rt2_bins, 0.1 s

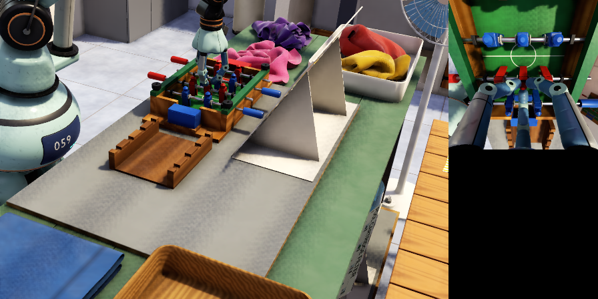R 299 310 100, -1 0 -100, 87 -49 -1, 11, tips 0 -13 146, 12 7 146, -12 7 146. Base. Camera 885 -962 726, -32 79 -52, 91 41 6

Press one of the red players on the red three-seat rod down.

0 128 128 128 128 128 128 255 128 128 128 128 128 128 128 128 128 128 128 128
